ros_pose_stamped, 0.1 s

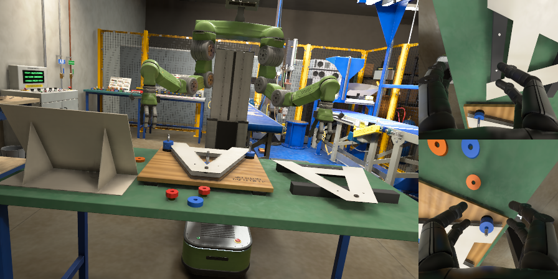R 452 -413 165, 1 0 -100, -91 -42 0, 73, tips 19 -44 146, 18 45 146, -18 44 146, -18 -44 146. L 467 408 162, 1 -1 -100, 100 -2 1, 90, tips 18 23 146, 18 -83 143, -18 -84 142, -18 23 146. Base. Camera 1755 -125 402, -98 1 -21, -1 100 8
right_pose: {position: {x: 0.4520, y: -0.4129, z: 0.1654}, orientation: {x: -0.844, y: 0.536, z: -0.003, w: 0.000}}
right_gripper: {position: 0.0728}
right_thumb: {thumb_x: 0.0189, thumb_y: -0.0443, thumb_z: 0.1462}
right_index: {index_x: 0.0184, index_y: 0.0445, index_z: 0.1460}
right_middle: {middle_x: -0.0184, middle_y: 0.0441, middle_z: 0.1461}
right_ring: {ring_x: -0.0184, ring_y: -0.0443, ring_z: 0.1463}
left_pose: {position: {x: 0.4673, y: 0.4079, z: 0.1624}, orientation: {x: 0.714, y: 0.700, z: 0.000, w: 0.005}}
left_gripper: {position: 0.0898}
left_thumb: {thumb_x: 0.0185, thumb_y: 0.0230, thumb_z: 0.1463}
left_index: {index_x: 0.0184, index_y: -0.0828, index_z: 0.1427}
left_middle: {middle_x: -0.0184, middle_y: -0.0840, middle_z: 0.1419}
left_ring: {ring_x: -0.0184, ring_y: 0.0225, ring_z: 0.1461}
base: {forward: 0.0000, left: 0.0000, turn_left: 0.000}

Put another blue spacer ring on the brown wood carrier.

right_pose: {position: {x: 0.4551, y: -0.4154, z: 0.1627}, orientation: {x: -0.844, y: 0.536, z: -0.001, w: 0.000}}
right_gripper: {position: 0.0729}
right_thumb: {thumb_x: 0.0189, thumb_y: -0.0444, thumb_z: 0.1462}
right_index: {index_x: 0.0184, index_y: 0.0442, index_z: 0.1460}
right_middle: {middle_x: -0.0184, middle_y: 0.0443, middle_z: 0.1460}
right_ring: {ring_x: -0.0184, ring_y: -0.0439, ring_z: 0.1463}
left_pose: {position: {x: 0.4706, y: 0.4052, z: 0.1620}, orientation: {x: 0.714, y: 0.700, z: 0.000, w: 0.003}}
left_gripper: {position: 0.0903}
left_thumb: {thumb_x: 0.0185, thumb_y: 0.0228, thumb_z: 0.1462}
left_index: {index_x: 0.0184, index_y: -0.0830, index_z: 0.1426}
left_middle: {middle_x: -0.0184, middle_y: -0.0843, middle_z: 0.1417}
left_ring: {ring_x: -0.0184, ring_y: 0.0223, ring_z: 0.1457}
base: {forward: 0.0321, left: -0.0220, turn_left: -0.008}
